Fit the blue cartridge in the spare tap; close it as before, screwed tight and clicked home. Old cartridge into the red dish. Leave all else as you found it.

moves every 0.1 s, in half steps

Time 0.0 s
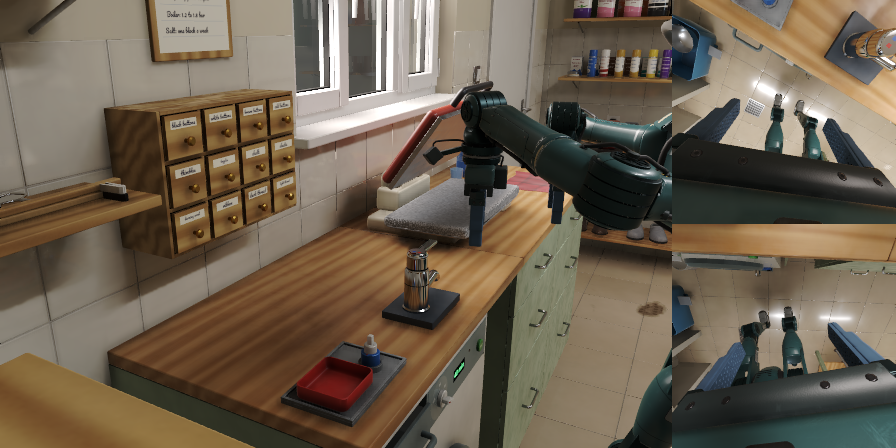C517 R620595573501600500527500596110e649555639 L560582505500600499526501596110e587544437

hold
B503502497
B510509491
B519517482
B527525474
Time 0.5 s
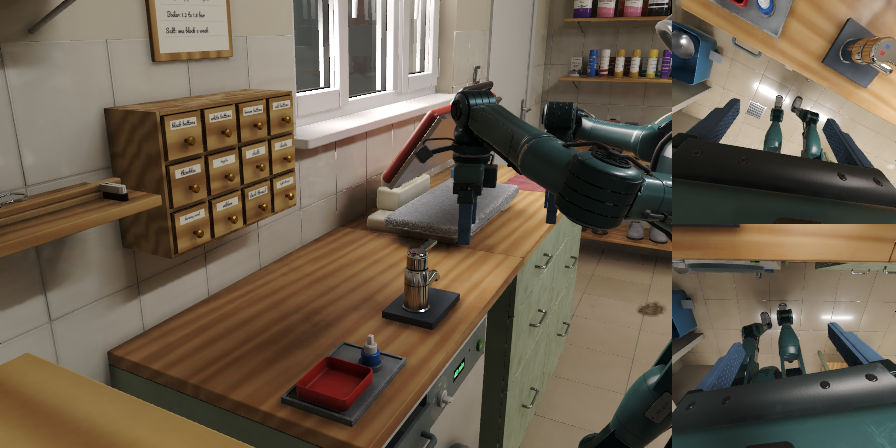C517 R616595572500600500530500595110e648555638 L554582507500600499530501595110e580544438

B532529469
B534531468
B532528470
B528524474
B520517481
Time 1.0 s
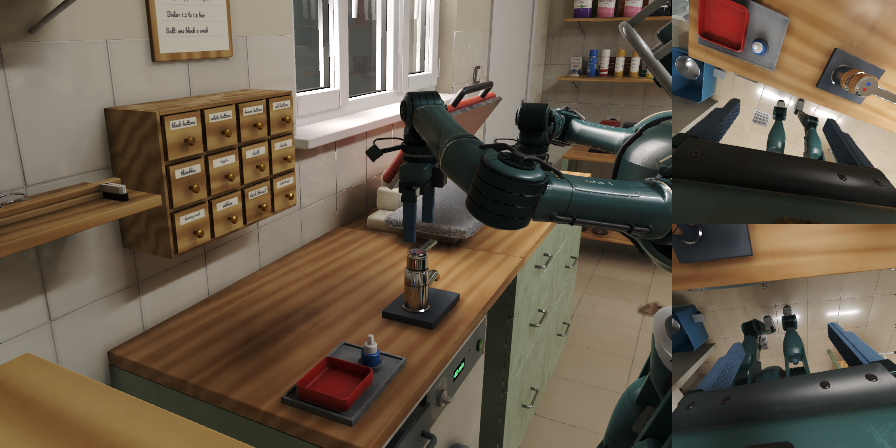C517 R602595570501600500540499592110e641555632 L534582511500600499540501592110e553544440

B510509490
hold
hold
hold
hold
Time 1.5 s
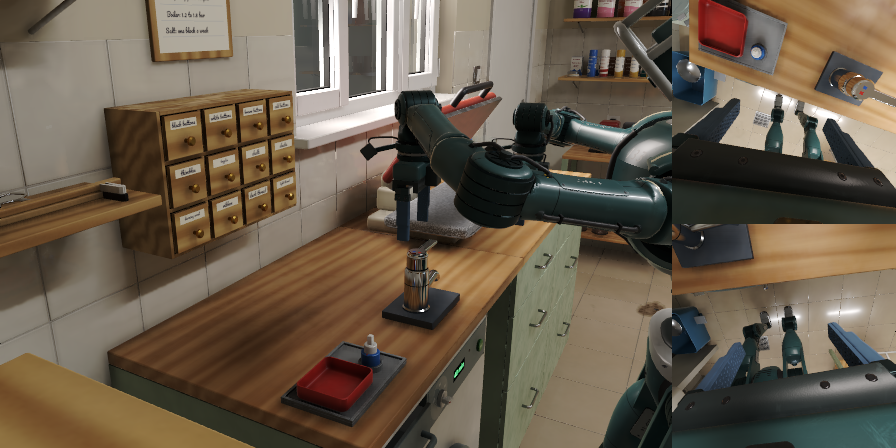C517 R602595570501600500541500591110e641555632 L533582512500600499541501591110e548544441

hold
hold
hold
R469502491500526500460 L487520493500486500466
R436504481500552500500 L472542485500470500500
R409506472500572500500 L459562476500456500500
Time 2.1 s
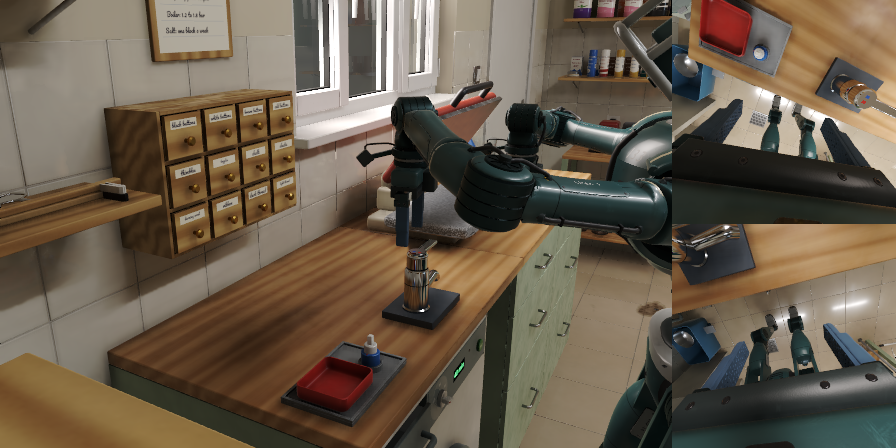C517 R596595568501600500557500582095e635555629 L530586511500600499531501595100e548546440

R395506470500584500500 L452570471502448499500
R391506470500592500500 L450572472502446499500
R390506468501594502500 L450572472500446500500
R390506468501592502500 L457564477501452502500
R390506468499592503500 L465552480501462502500
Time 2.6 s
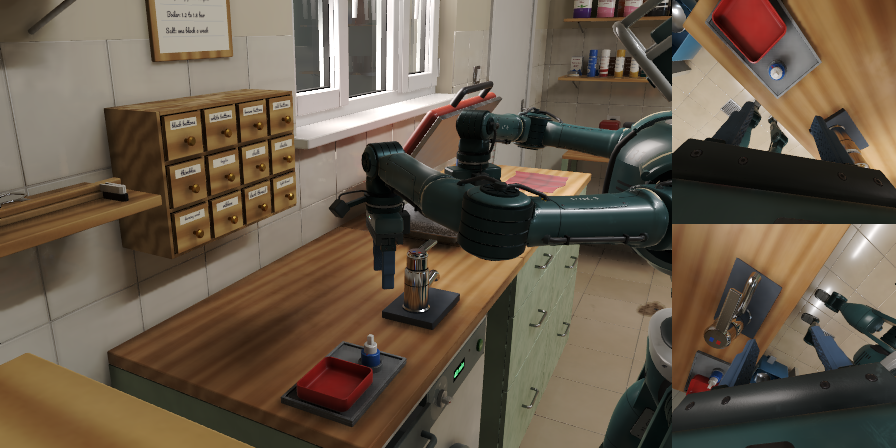C517 R568597561501600500599499517070e616554615 L518604504501600500485500599076e548554436

R392506469499590503500 L480528488500478500500
R395510470499586503500
R417520477501568502500
R445528485501546502500
R472520494499524503500
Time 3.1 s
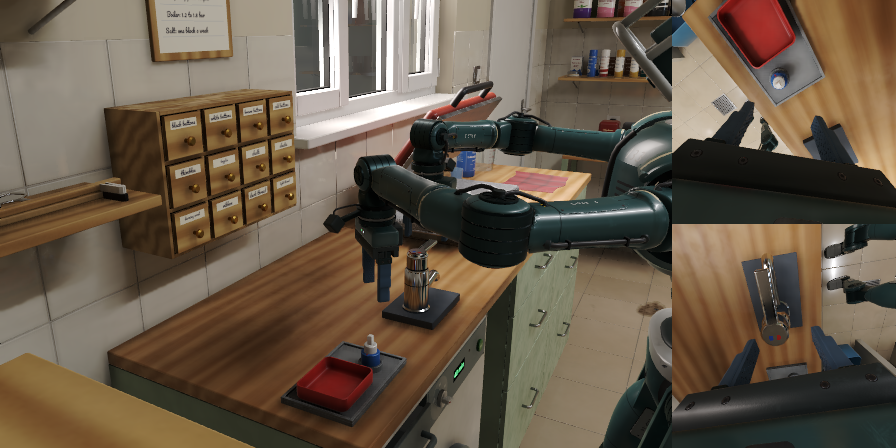C517 R546601554501600500590499456070e603554599 L515608502501600500476500597076e548555435

R490508498
hold
hold
R492516502500500500492
R485534505
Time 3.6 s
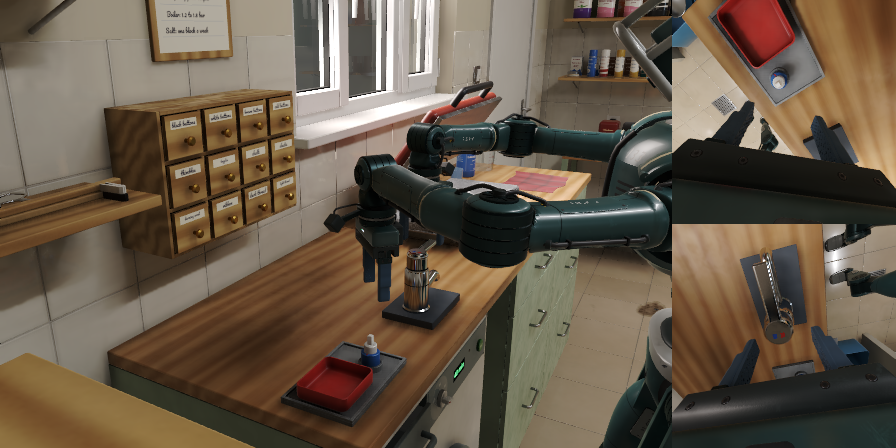C517 R544602554500600500586500450070e603555598 L515608502500600500476500597076e548555435

R488550506
R495552503500498500500
R498546501
R500534500
R500520500
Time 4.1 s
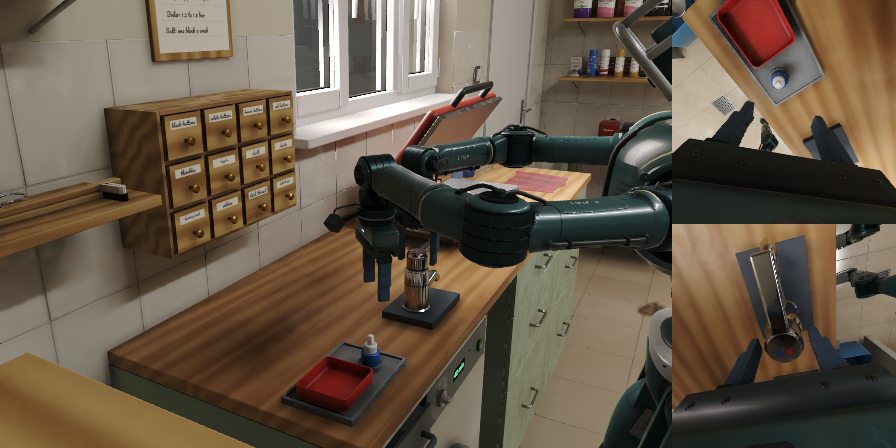C517 R541615555500600500587500450062e603561597 L515608502500600500476500597076e548555435

hold
hold
R500500500500500500460
R500500500500500500460
R500500500500500500460
R500500500500500500460
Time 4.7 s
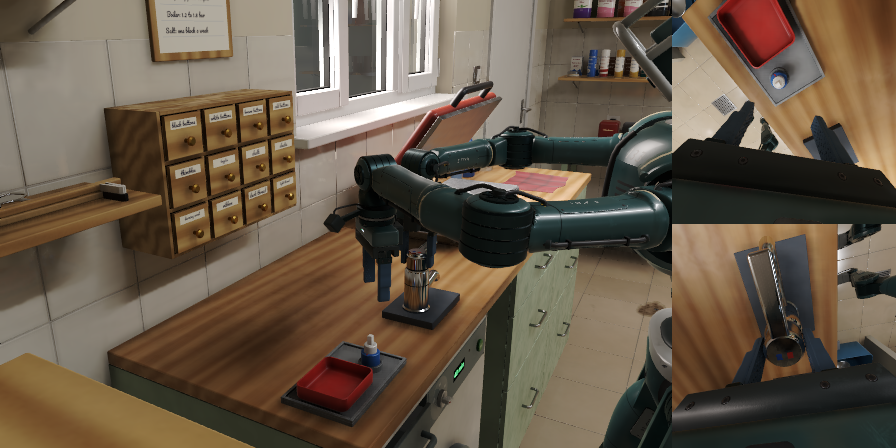C517 R542616555500600500587500450046e603561597 L515608502500600500476500597076e548555435

R500500500500500500460
R500500500500500500490
R500498500500500500490
R500488500500500500490
R500478500
R500468500
R501470502
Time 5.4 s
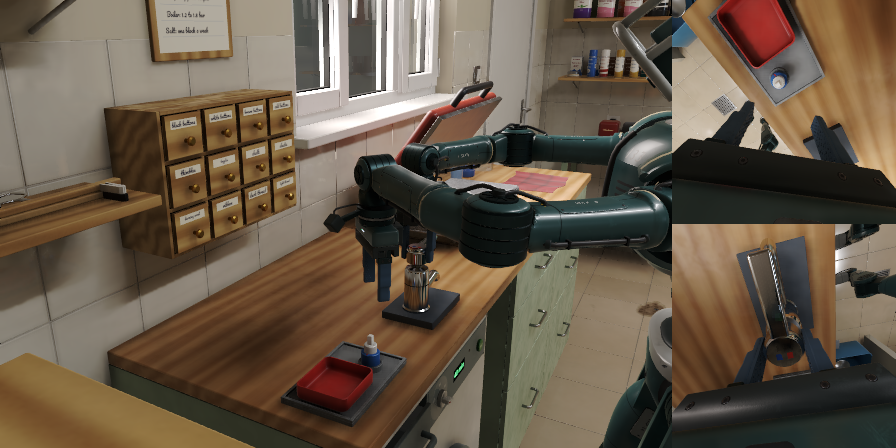C517 R541612555500600500587500450045e603559598 L515608502500600500476500597076e548555435

R502458508
R507446519500502500500 L503500505
R517452547500512500500 L514496529
R527472576500520500500 L530490559
R537498595500524500500 L543486586
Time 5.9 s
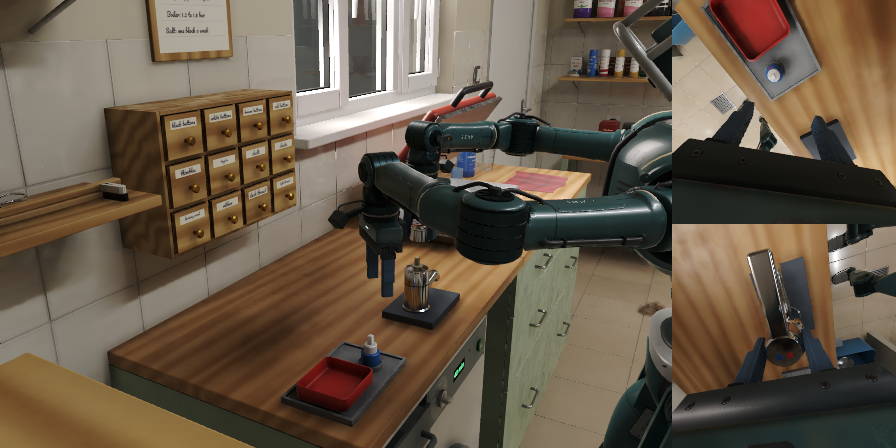C517 R545602564500600500583500444045e607555605 L518607508500600500476500597076e548555439

R544516595500526500500 L550484598
R549530587499526498500 L552482602e493484580
R553536583501526497500 L553482603e498480589
R557540581502526499500 L553484603
R557544581500526500500 L553488605
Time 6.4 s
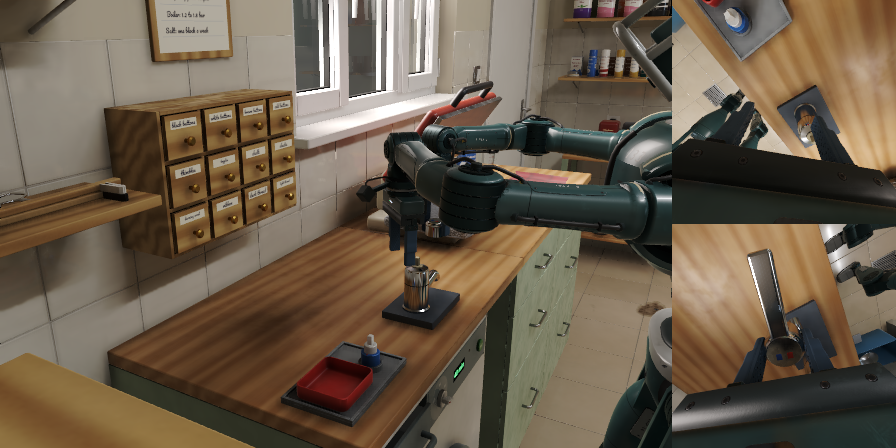C517 R558609587500600500568500426045e623559622 L531603534500600499476501597076e546551461

R551550578500526500500e567516544 L553496603503500501500
R546560569499526498500e560518535 L549508596
R532576546500522500500 L533530566
R517592525500516500500 L515546535
R505588509 L503538510
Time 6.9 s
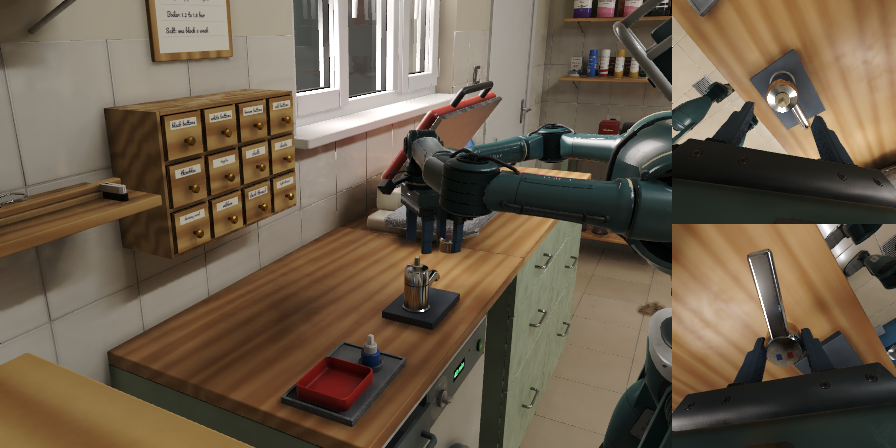C517 R568627601500600500551500414045e637566629 L542607555500600500476500597076e550553480

R500572500502502499500
R500540500
R500514500
hold
L500500500
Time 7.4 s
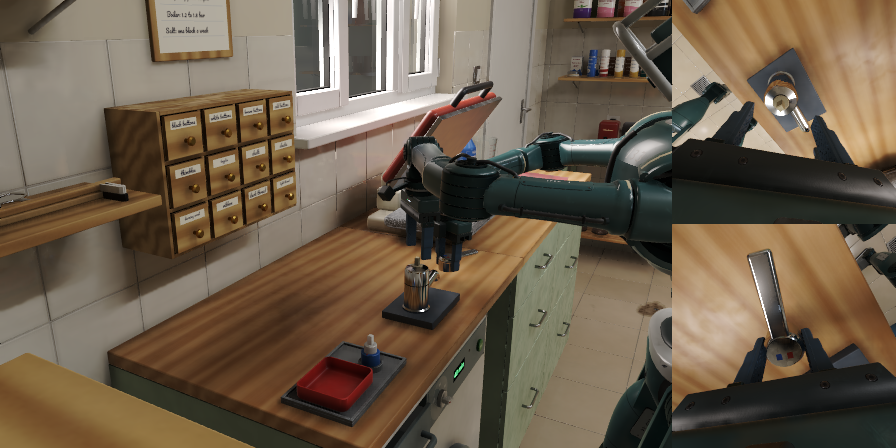C517 R568637602500600500550500414045e636570629 L542609555500600501476499597076e550554480

R500502500 L500504500500500500494
R500516500 L497520495
R500532500 L495540489
R499536498498500501500 L495556491499500498500
R499530498 L498558496
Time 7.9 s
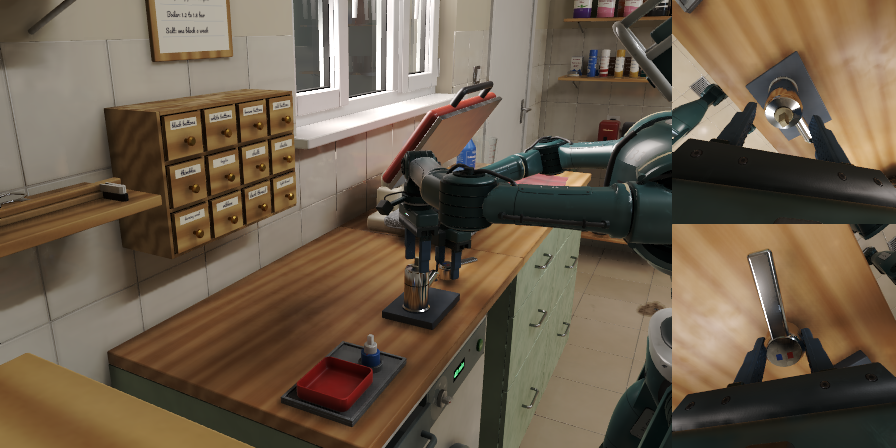C517 R568643601500600500550500414045e636572628 L541616553500600500476500597070e549558479

R500524500 L502552499
R502520499 L500540500
R499512498 L500522500
L500508500
hold
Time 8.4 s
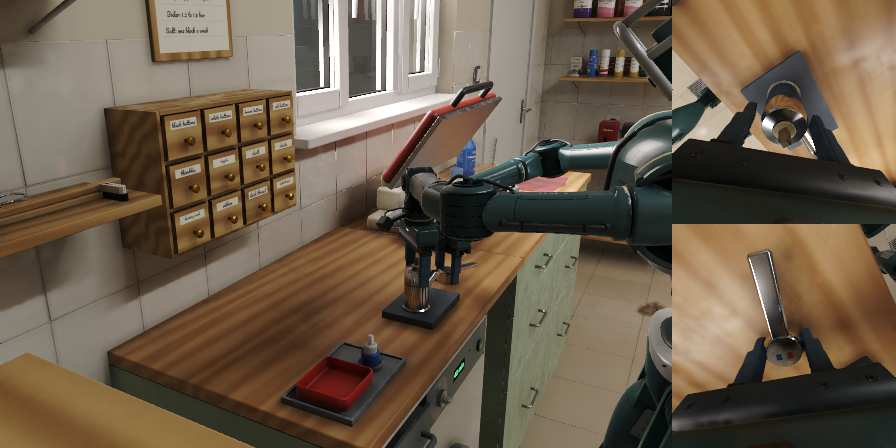C517 R568646601500600500550500414045e636574628 L541625553500600500476500597070e549562479

L500502500500500500460
L500500500500500500460
L498500501500500500460
L498500501500500500460
L500500500500500500490
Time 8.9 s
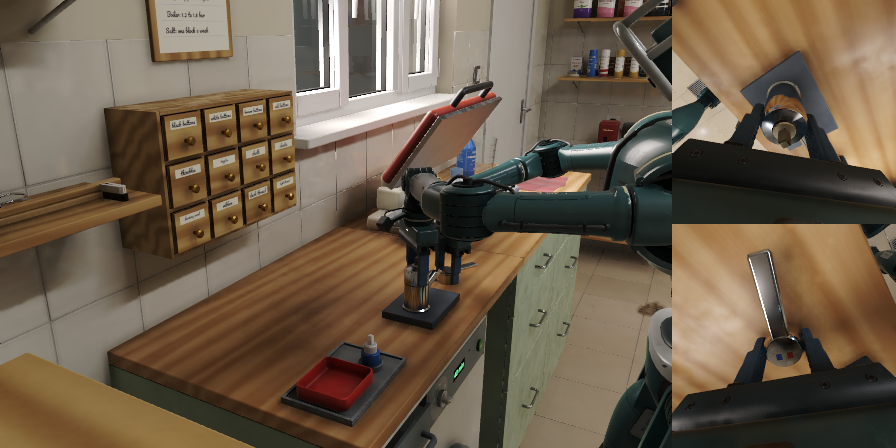C517 R568646601500600500550500414045e636574628 L541625553500600500476500597053e549562479

L500500500500500500490
R500506500500500500525 L498498501500500500490
L498484501
L500470500
L500454500
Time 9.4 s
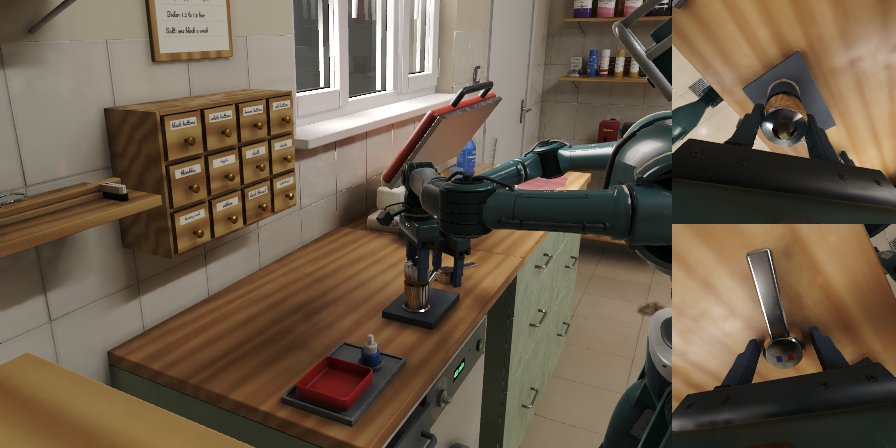C517 R568647601500600500550500414070e636574627 L541621553500600500476500597053e549561479

L499442498
R500498500 L496420496
L487410487
L463430463
R500496500 L442468435
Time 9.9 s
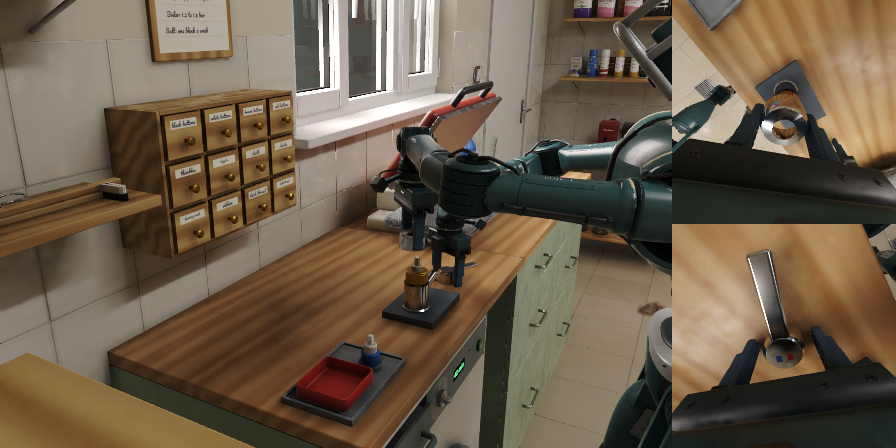C517 R568647601500600500550500414070e636574627 L537603550500600500476500597053e548552475

R499476498 L442512417
R499450498 L457544414
R500426500 L474570419
R503416501 L483582428
R501420502 L490598449
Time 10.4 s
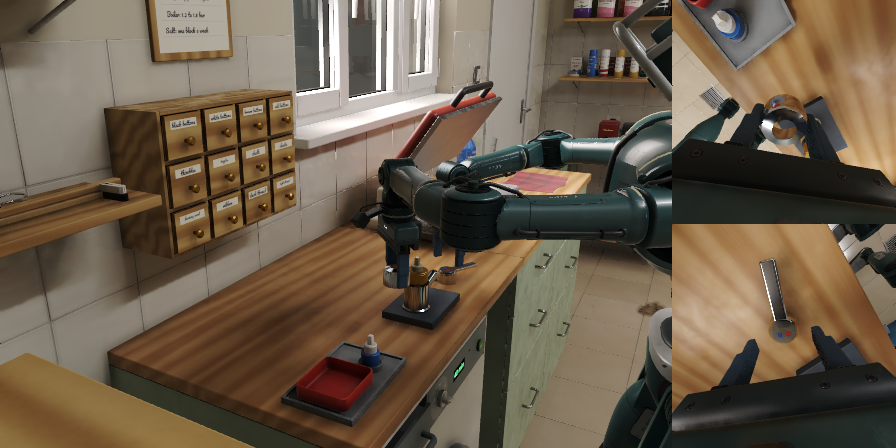C517 R568631601500600500550500414070e637569629 L527617527500600500476500597053e546558456

R500436500 L494606471
R500464500 L499600489
L499580498
L500546500
R500500500 L500518500
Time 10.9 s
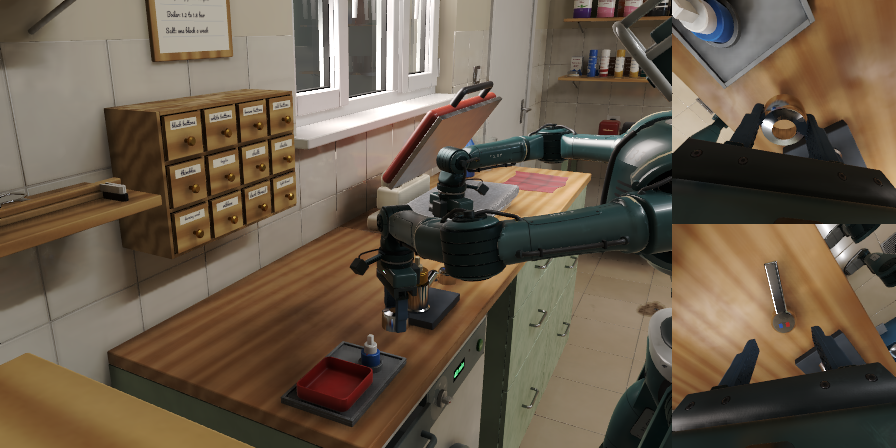C517 R568624601500600500550500414070e637565630 L527637525500600500476500597053e546568454

hold
hold
L501522502
L501544502
L503550501
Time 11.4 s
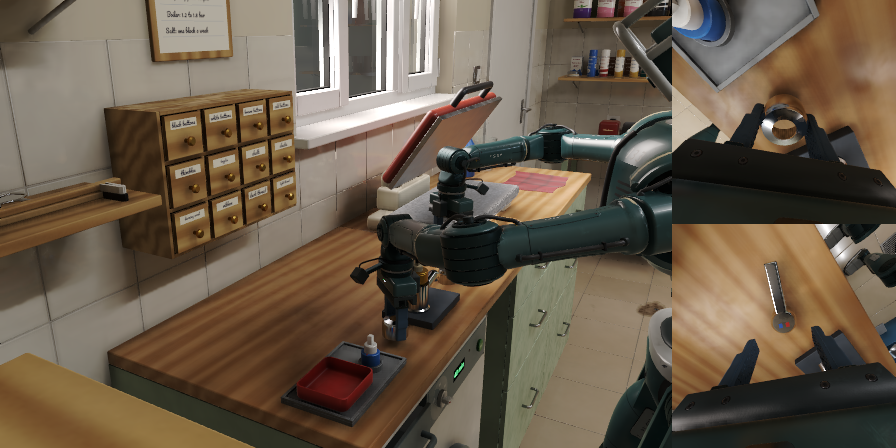C517 R568624601500600500550500414070e637565630 L527643525501600500476500597053e547570455

L500534500
L500518500
R498498496500506500492 L500506500500500500521
R489486479500534500500e483486493
R476470458500566500500e470484486
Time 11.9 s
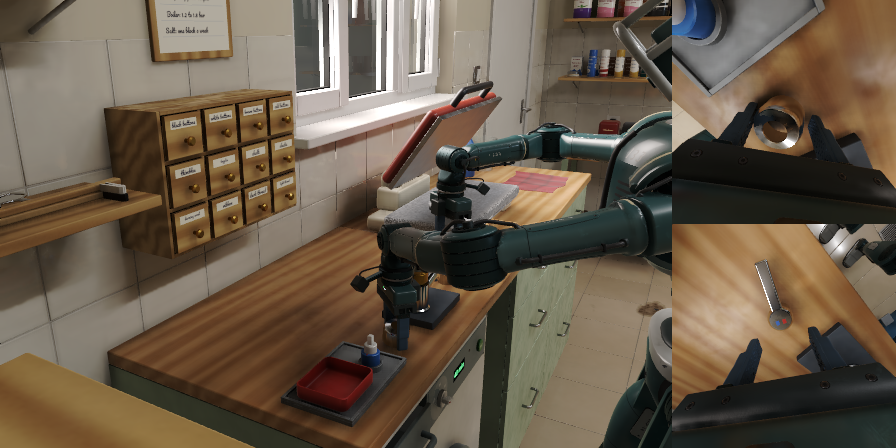C517 R567622599500600500536500407062e636564629 L527646525501600500476500597073e547573456

R467460445500586500500
R467458440499594498500
R467456438497598499500
R467456438498598501500
R466458441500598500500
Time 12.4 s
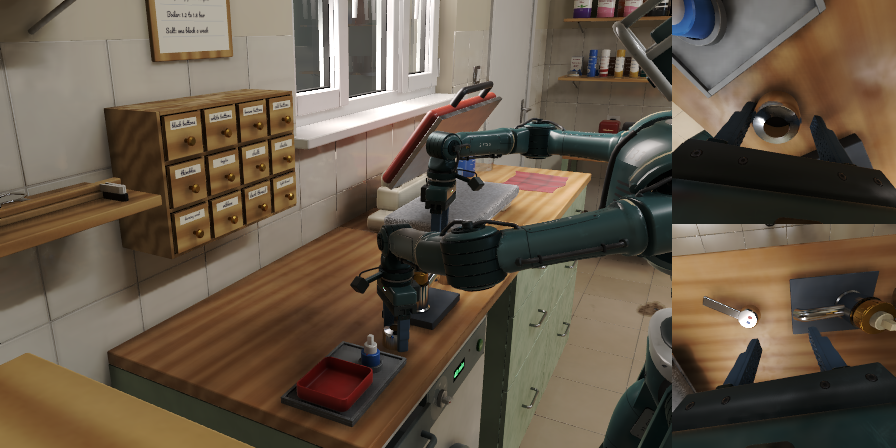C517 R559612585500600499461499408062e624561622 L527646525501600500476500597074e547573455

R467458438499598498500 L500494500
R467460438499598498500 L500466500
R466464437500598500500 L499434498
R462472434500598500500 L494408492
R463484431500598500500 L487398480
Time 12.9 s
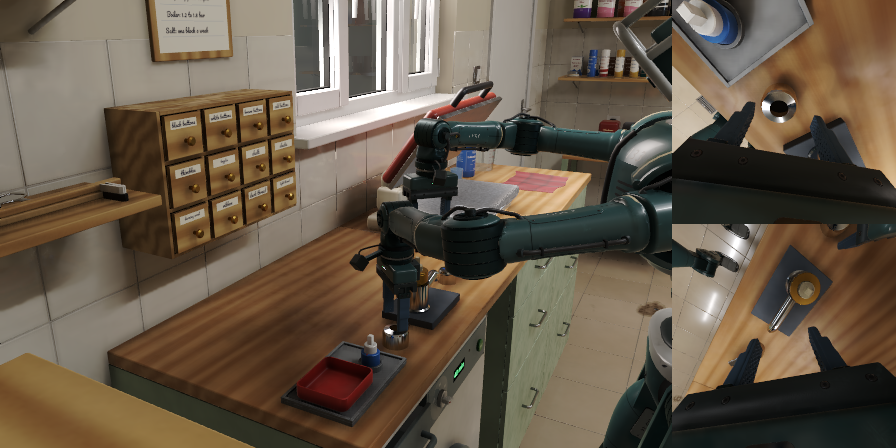C517 R548602567500600500402500480062e611556610 L526632524500600500476500597074e546567453

R460498430500598500500 L475404459
R463512436500594500500 L465416439
R474532453500578500500 L456424426
R486546476498558501500 L455432424e508464449
R495536494498532501500 L457442432498500501500e510466454
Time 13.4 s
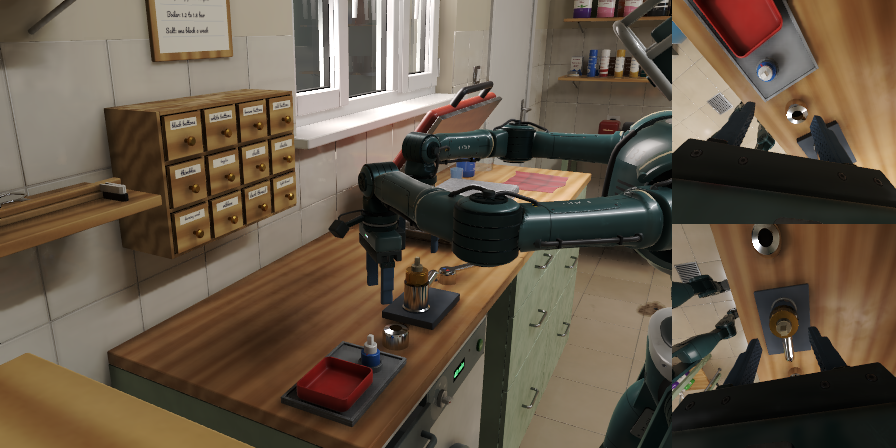C517 R541609555500600500411500546062e603558598 L516611508501600500476500597074e547557441

R500516500500512500500e498502501 L465452444
R500502500500502500500 L480472465
hold
hold
hold
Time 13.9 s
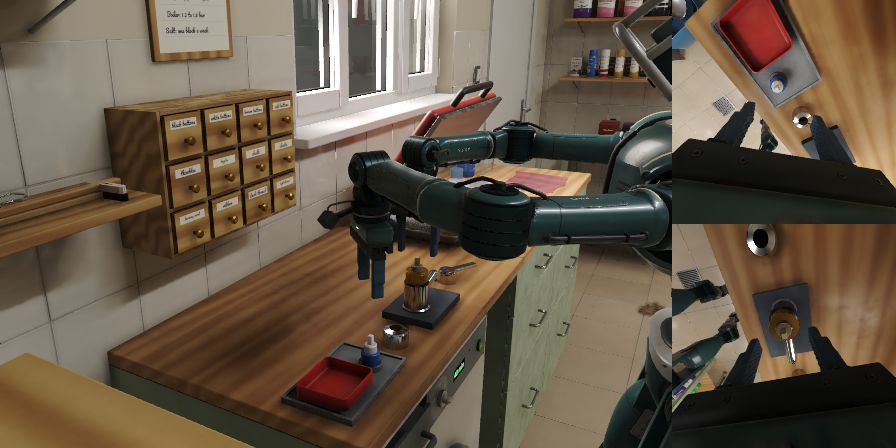C517 R541609555500600500412500548062e602558597 L513606502500600500476500597074e548553436

L500500500
hold
R500510500
R500530500
R502548499
R500556500
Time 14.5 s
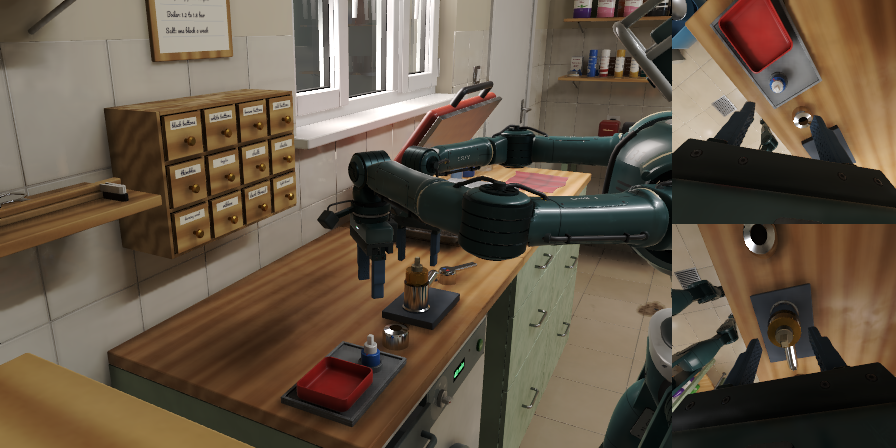C517 R542616555500600500412500548062e603561598 L513606502500600500476500597074e548553436

R501552502
R500542500
R500530500
hold
hold
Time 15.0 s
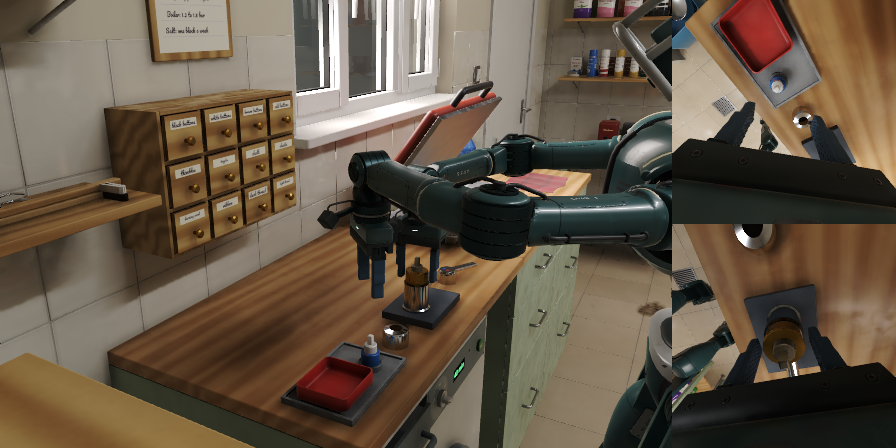C517 R542624555500600500412500548062e603565597 L513606502500600500476500597074e548553436

hold
R500500500500500500460
R500500500500500500460
R500500500500500500460
R500500500500500500460
R500500500500500500490
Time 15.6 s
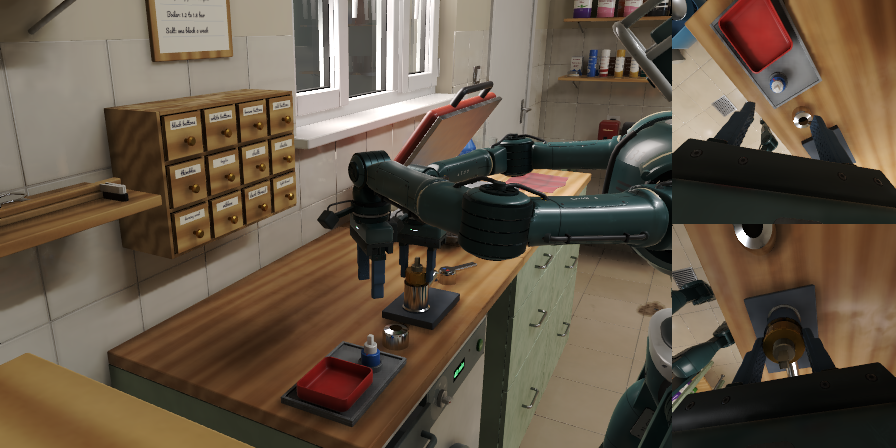C517 R542624555500600500412500548047e603565597 L513606502500600500476500597074e548553436

R500500500500500500490
R500500500500480500490
R500500500500446500500
R500500500500412500500
R500500500501394502500
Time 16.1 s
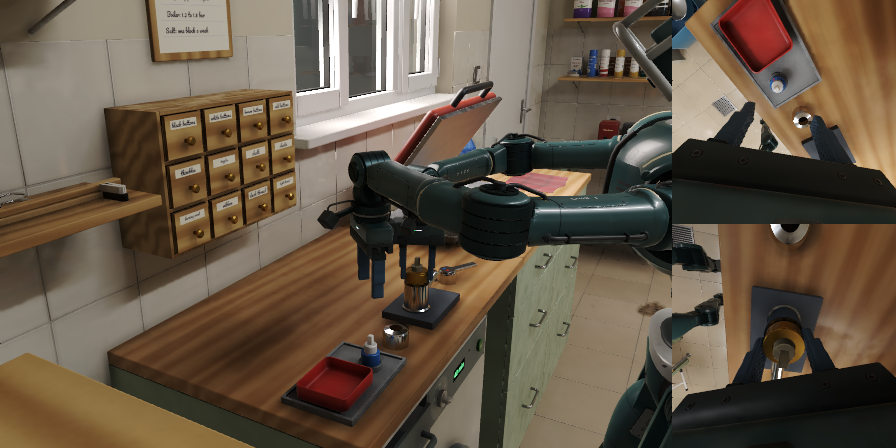C517 R542624555500600500401500516047e603565597 L513606502500600500476500597074e548553436

R500500500501388502500
R500500500501384502500
R500500500501382502500
R500500500501384502500
R500500500501384502500
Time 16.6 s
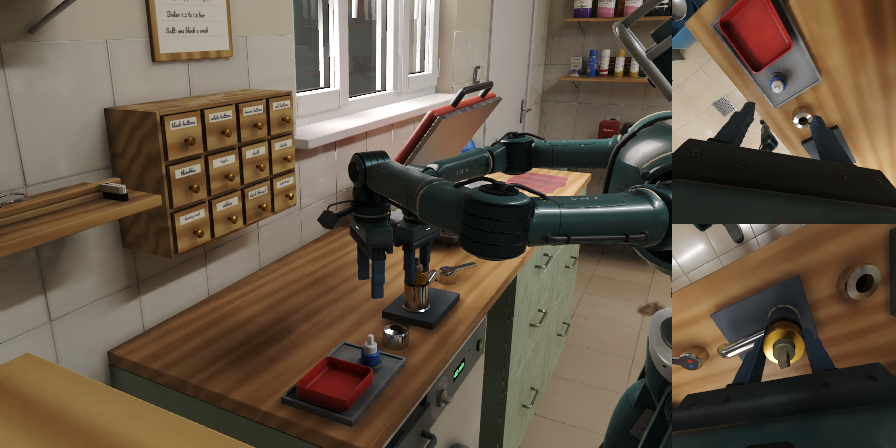C517 R542624555501600500444500417047e603564597 L513606502500600500476500597074e548553436

R500500500501386502500
R500500500501384502500
R500500500501384502500
R500500500501384502500
R500500500500384500500
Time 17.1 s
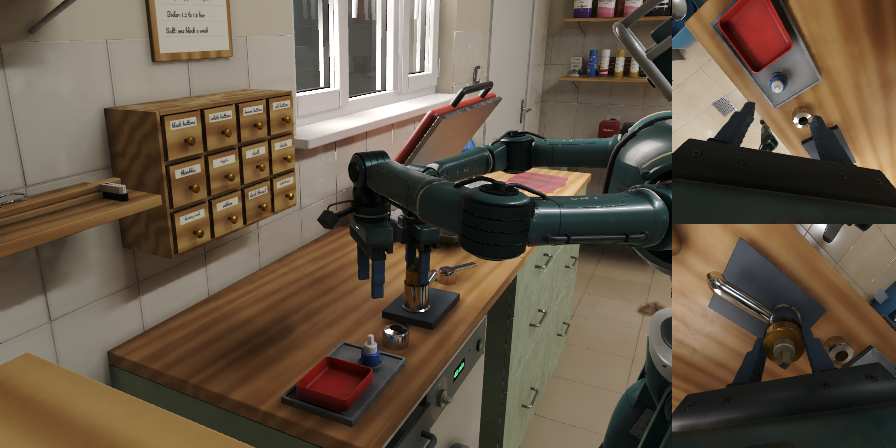C517 R542624555500600500542500409047e603563597 L513606502500600500476500597074e548553436

R500500500500384500500
R500500500501382502500
R500500500501384502500
R500500500501386502500
R500502500501386502500
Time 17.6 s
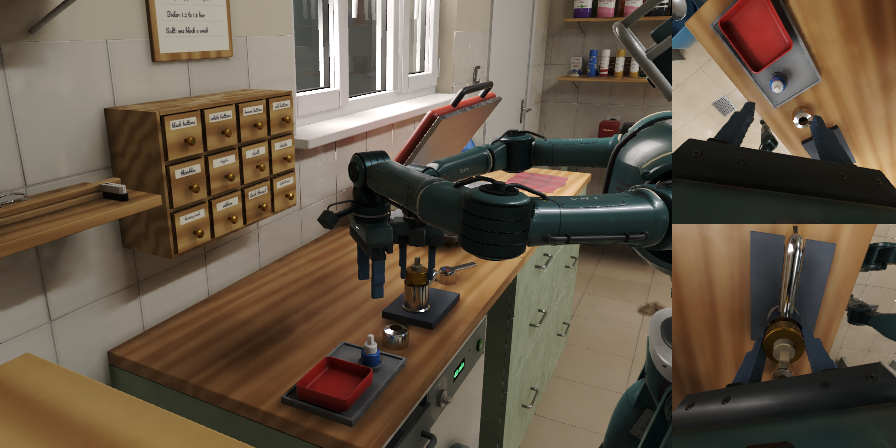C517 R542624555501600500600499491047e602563597 L513606502500600500476500597074e548553436

R500502500501384502500
R500502500501382502500
R500502500501384502500
R500502500501384502500
R500502500499384503500
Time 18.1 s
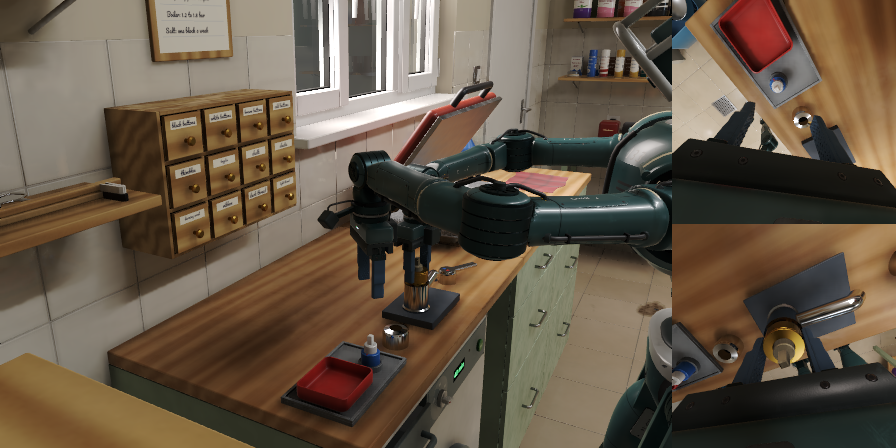C517 R542624555500600501558499581047e602562597 L513606502500600500476500597074e548553436

R500502500498384501500
R500502500498384501500
R500502500500390500500
R500502500500398500500
R500502500500424500500
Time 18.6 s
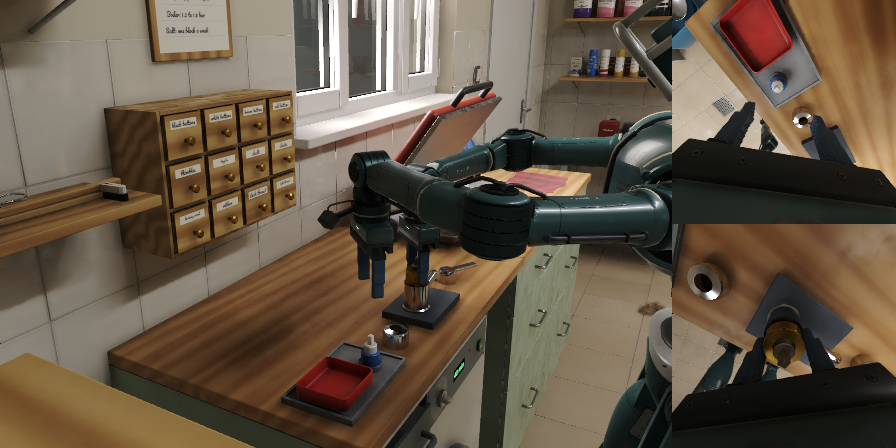C517 R542624555500600500466500594047e602562597 L513606502500600500476500597074e548553436

R500502500500462500500
R500502500498490501511
R500500500
hold
hold
hold
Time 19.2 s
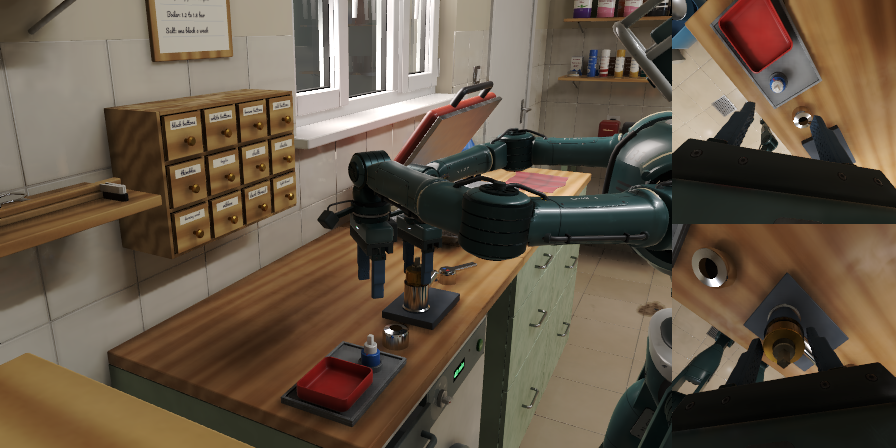C517 R542624555500600500457500590058e603562597 L513606502500600500476500597074e548553436

hold
hold
R500500500500536500500
R500500500500576500500
R500500500500602500500
R500500500500612500500
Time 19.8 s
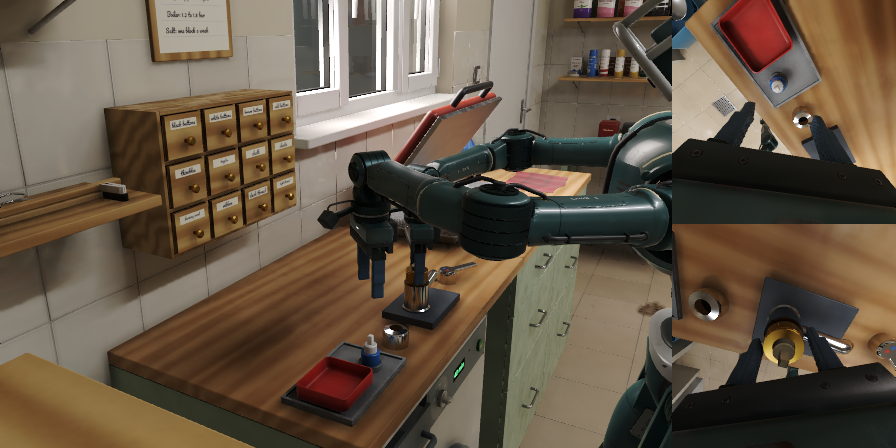C517 R542624555500600500510500599058e603562598 L513606502500600500476500597074e548553436

R500500500499616498500
R500500500499616498500
R500500500500616500500
R500500500500616500500
R500500500500618500500
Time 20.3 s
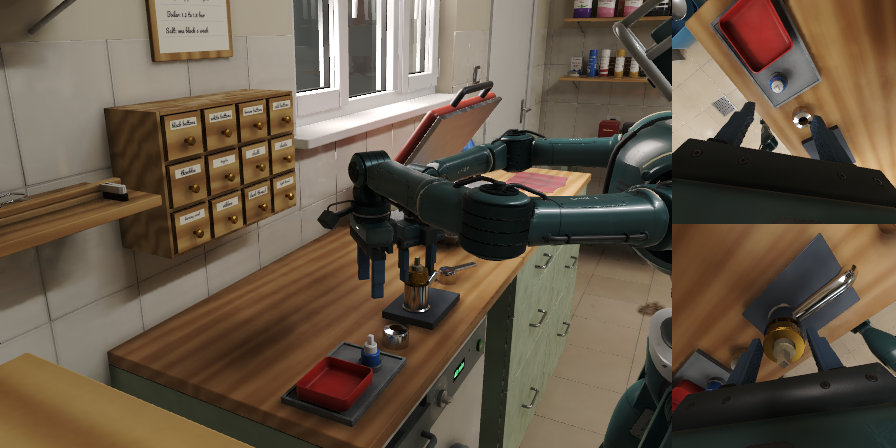C517 R542624555500600500591500541058e603563597 L513606502500600500476500597074e548553436

R500500500500616500500
R500500500500616500500
R500500500498616501500
R500500500498616501500
R500500500500616500500
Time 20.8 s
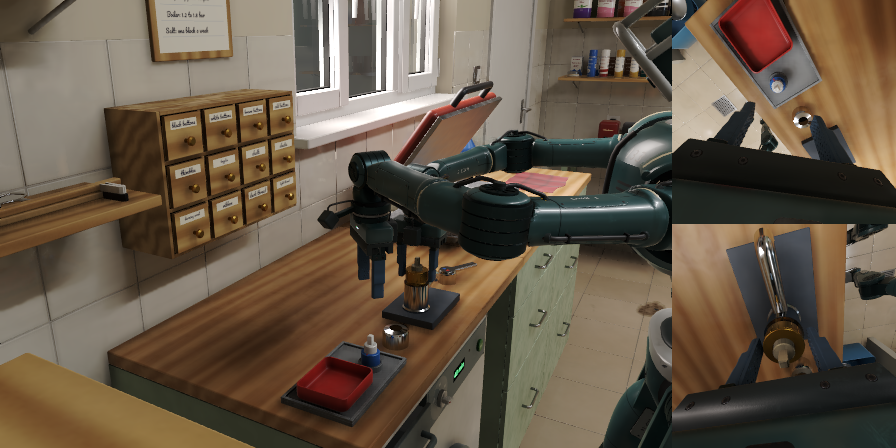C517 R542624555500600500581500442058e603563597 L513606502500600500476500597074e548553436

R500500500499618498500
R500500500500618500500
R500500500500616500500
R500500500500616500500
R500500500498616501500
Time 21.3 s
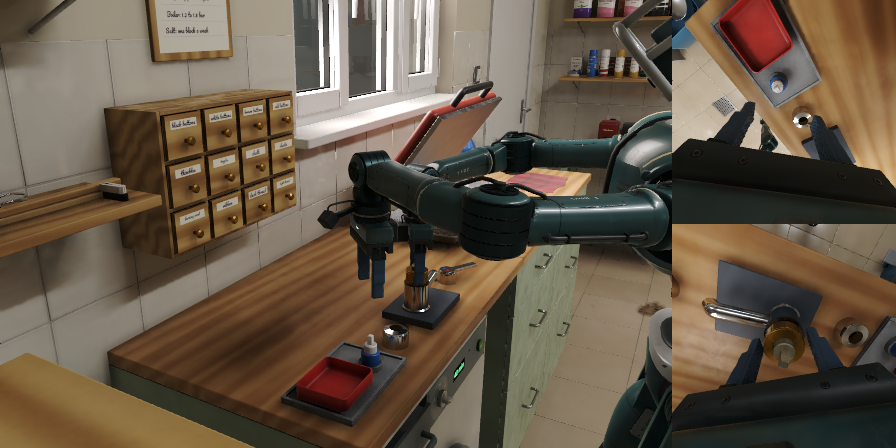C517 R542624555500600500490500400058e603564597 L513606502500600500476500597074e548553436

R500500500500614500500
R500500500500608500500
R500500500500592500500
R500500500500558500500
hold
